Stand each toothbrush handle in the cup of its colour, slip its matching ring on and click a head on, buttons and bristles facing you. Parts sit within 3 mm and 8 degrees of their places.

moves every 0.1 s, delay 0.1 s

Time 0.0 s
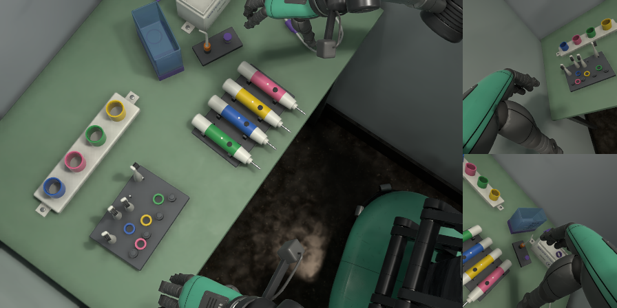C575 R528762380500600500406500535096t515488623i521606624m504606625r487607622l472604602e611770394 L497751263500600500594500465096t515512623i521394624m504394625r487393622l472396602e542768206

hold
Re496505496
R500499500e490513489
Re485518483
Re484518480
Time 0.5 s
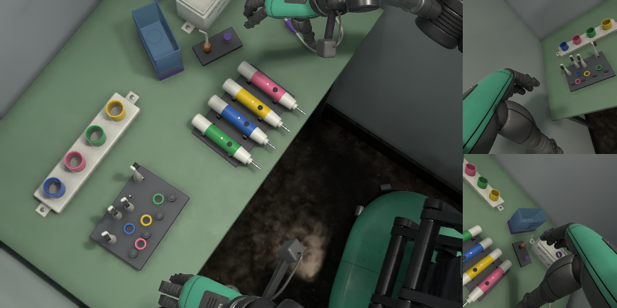C575 R528762380500600500406500535096t515488623i521606624m504606625r487607622l472604602e609773392 L496751263500600500594500465096t515512623i521394624m504394625r487393622l472396602e542768206

Re486516481
L501499500
hold
hold
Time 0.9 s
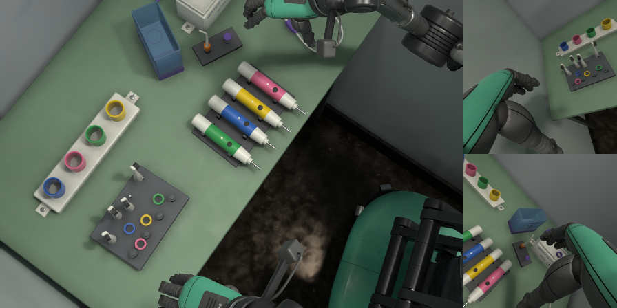C575 R528762379500600500406500535096t515488623i521606624m504606625r487607622l472604602e603779385 L497751263500600500594500465096t515512623i521394624m504394625r487393622l472396602e542768206

hold
hold
R501499500 L500499500
R501493499e499496496 L501493499e501495501
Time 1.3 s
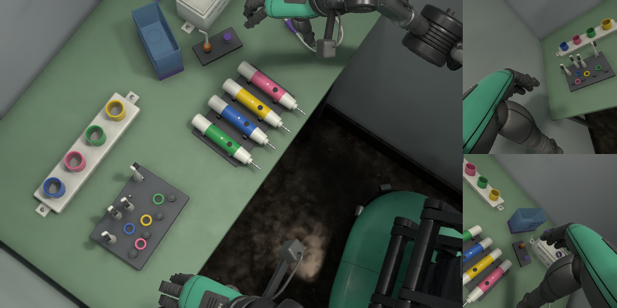C575 R528762380500600500406500535096t515488623i521606624m504606625r487607622l472604602e603779385 L497751263500600500594500465096t515512623i521394624m504394625r487393622l472396602e542768206

R502483499500500501500e501486494 L502483499500500501500e504486502
R502475499e503477494 L502475499e506478503
R502472499e503473494 L503472499e505475504
R501474500e502474495 L502475500e505476504
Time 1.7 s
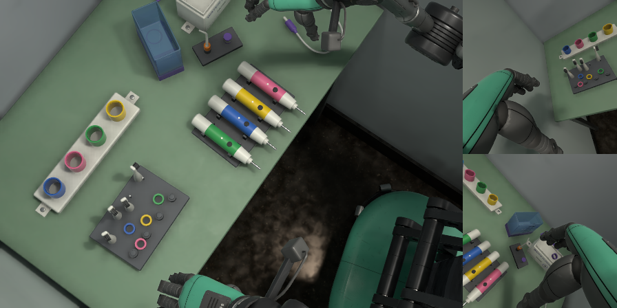C575 R529754379499600500406499535096t515488623i521606624m504606625r487607622l472604602e603773383 L497742262499600501594501465096t515512623i521394624m504394625r487393622l472396602e543762207

R499479501e503477495 L499479500e505479503
R498482500e504479495 L498482501e505480502
R499482500e504479495 L499482501e505481503
R500485500e505481495 L499485500e506483502
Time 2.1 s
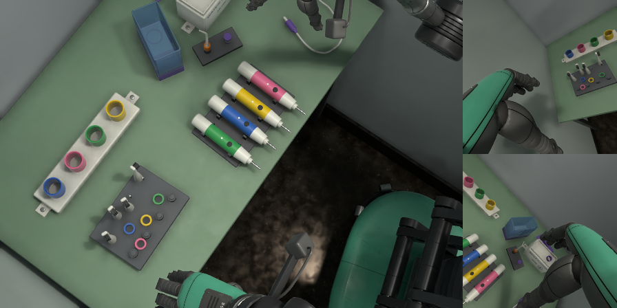C575 R529744379499600500406499535096t515488623i521606624m504606625r487607622l472604602e604762381 L497733262499600500594501465096t515512623i521394624m504394625r487393622l472396602e545753209

R500493500e505488496 L499492500500500499500e506490501
R499500500500500499500e502497497
L499502501
hold
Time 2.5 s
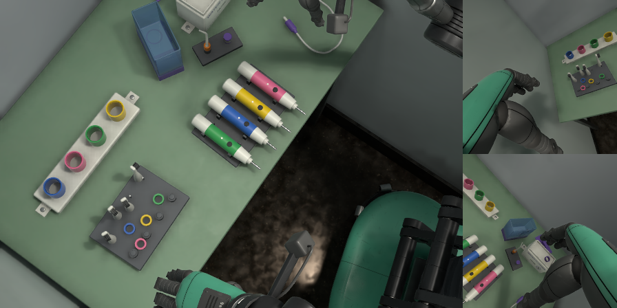C575 R529742379500600500406500535096t515488623i521606624m504606625r487607622l472604602e606757379 L497730262500600500594500465096t515512623i521394624m504394625r487393622l472396602e547748209

hold
hold
R502498500 B502500499
B507498497
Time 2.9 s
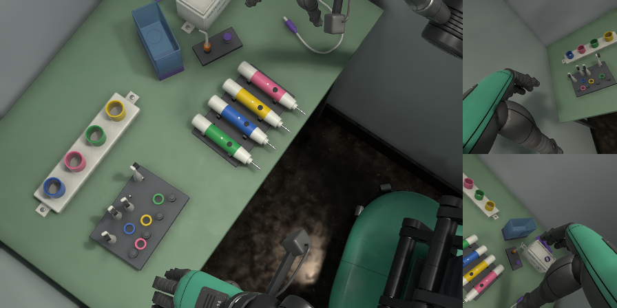C575 R528742380500600500406500535096t515488623i521606624m504606625r487607622l472604602e606757379 L496730263500600500594500465096t515512623i521394624m504394625r487393622l472396602e547748210

B515496495
B522495492
B528494490
B532492489
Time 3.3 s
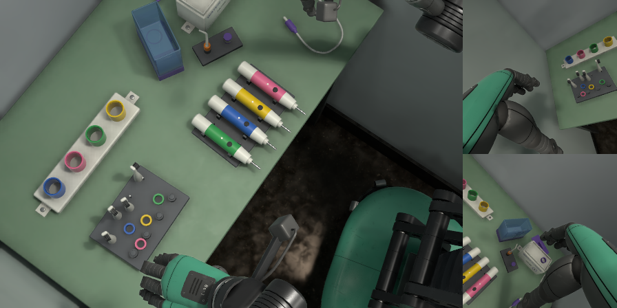C575 R525741386500600500407500537096t515488623i521606624m504606625r487607622l472604602e602757383 L491730269500600501593500464096t515512623i521394624m504394625r487393622l472396602e541748214

B534491488
L501499500 B534492488
B532492488
B529493489
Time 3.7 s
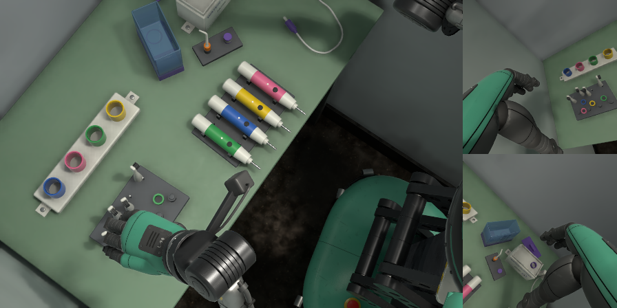C575 R516742399500600500409500540096t515488623i521606624m504606625r487607622l472604602e594757392 L478730284500600500592500460096t515512623i521394624m504394625r487393622l472396602e526748226

B524494491
B518496494
B511498496
hold
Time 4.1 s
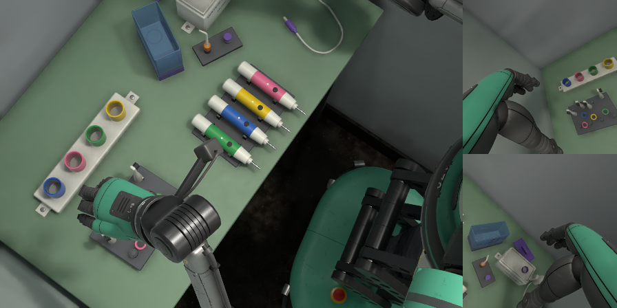C575 R510742408500600500410500543096t515488623i521606624m504606625r487607622l472604602e588757400 L469731294500600500591500458096t515512623i521394624m504394625r487393622l472396602e516748236

hold
hold
hold
hold
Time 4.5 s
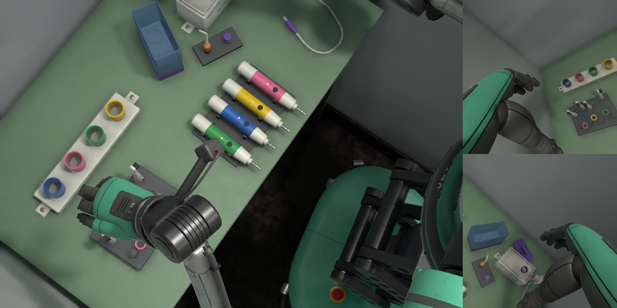C575 R511741407500600500410500543096t515488623i521606624m504606625r487607622l472604602e588757401 L470730293500600501591500458096t515512623i521394624m504394625r487393622l472396602e515748237

R499501501
hold
hold
hold
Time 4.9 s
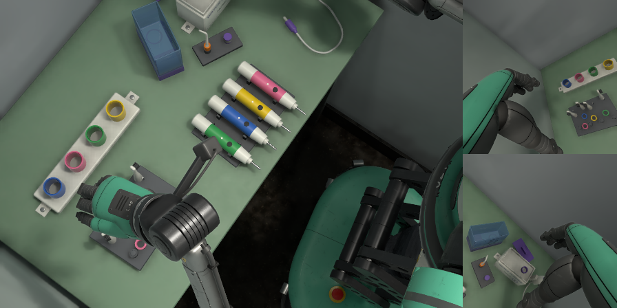C575 R511742408500600500410500543096t515488623i521606624m504606625r487607622l472604602e588757401 L469730294500600500591500458096t515512623i521394624m504394625r487393622l472396602e515748237

Lm500503500
Li498500500m500520498r500513502l500503502
Li496500500m500547483r500546492l502524507
Li495500500m502556459r502561468l506556494
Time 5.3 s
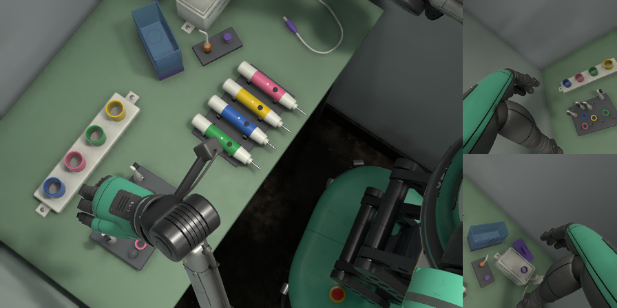C575 R511742408500600500410500543096t515488623i521606624m504606625r487607622l472604602e588757401 L469730294500600500591500458096t515512623i520394624m504406624r487401623l472398603e515748237

Lm502540454r503550450l507561465
Li498500500m502516467r502522454l505538452
Lr501505475
Lm500501495r500500491l500499486
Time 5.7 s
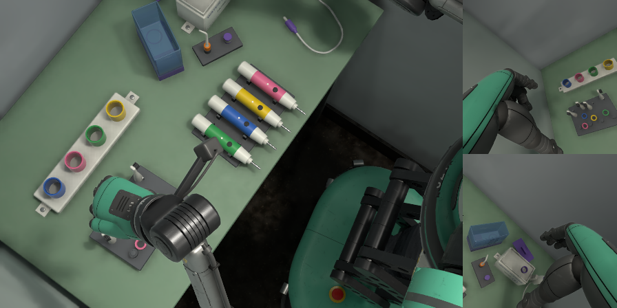C575 R511742408500600500410500543096t515488623i521606624m504606625r487607622l472604602e588757401 L469730293500600500591500458071t515512623i516396624m506456577r490460572l479462568e515748237

Lt500499500i500501500m500500498r500500497l500499496
L503503503t500494501i500507501m500500499e500499498
L506507508t500488501i500511501e501499493
L511512515499503501500t500485501i500515501e502498490
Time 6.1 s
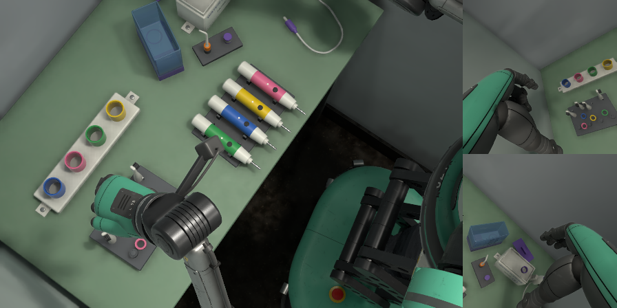C575 R511742408500600500410500543096t515488623i521606624m504606625r487607622l472604602e588757401 L470731295500600500591500458066t515509624i516400625m506456574r490460567l478461560e515748236

L515517521498505502500t500487500i500514500e502497488
L519522525497509503500t500488500i500513500e502496486
L521524528496514504500t499486500i499512500e502496488
L520523528496516505500t500486500i500512500e501500496
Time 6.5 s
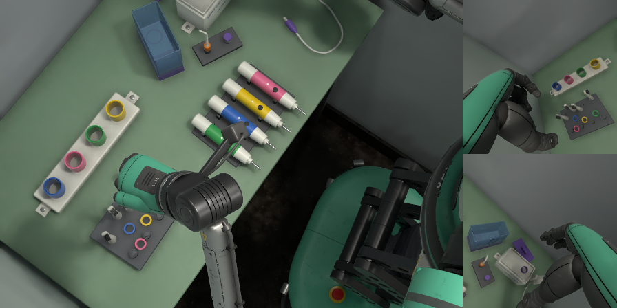C575 R511742408500600500410500543096t515488623i521606624m504606625r487607622l472604602e588757401 L478741305495600495584502446037t515490624i515419625m506456574r490460566l478460560e516746231

L519522526495517505500t500498500i500502500
L519522525495517505500t501492499i501509499m500500499r500499498l501500498
L519520525495517505500t500501500i500503500m500500501r500499500l501500499
L519521524495517505500t500497500m500500501
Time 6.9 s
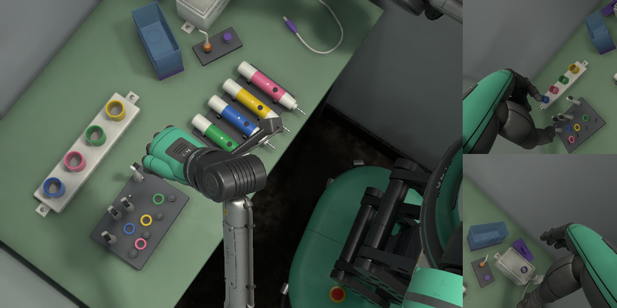C575 R511742408500600500410500543096t515488623i521606624m504606625r487607622l472604602e588757401 L484749315487599490570502429025t515482624i516427625m506456574r490460565l479460559e516748232

L519521524495517505500t500498500i500502500m500500501r500500501
L518521524495517505500t501486498i501513498m500500497r500500498l500500499
L518521524495517505500t500498500i499500500m500500499r500501500l500501500
L519521524495517505500
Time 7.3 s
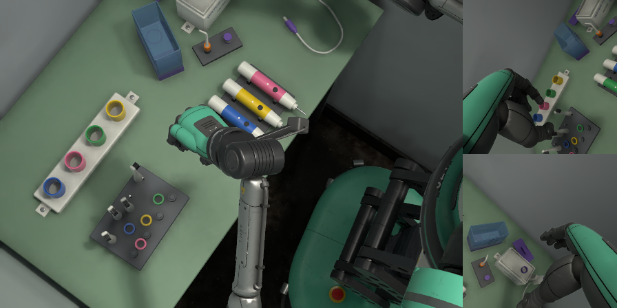C575 R511742408500600500410500543096t515488623i521606624m504606625r487607622l472604602e587757401 L492759326476596487550500413014t516475623i516434624m506457573r490459565l479460559e516752236

L519521524495517506500m500500502r500500501
L519521524495517506500m500500501
L518521524494517505500
L519521524494517505500
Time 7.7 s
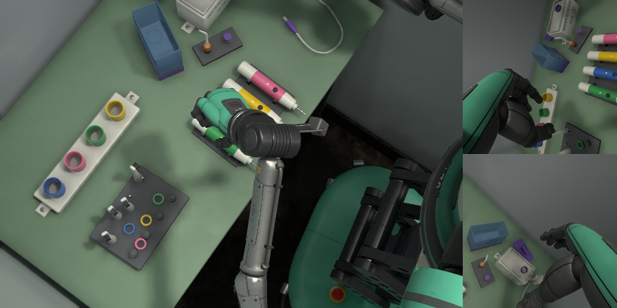C575 R511742408500600500410500543096t515488623i521606624m504606625r487607622l472604602e587757401 L500769337464592486523494403022t515479624i515428625m506457574r490460566l479461559e517756244

L519521523495517505500
L519521523495517505500
L518521523495517505500
L518521523495517505500
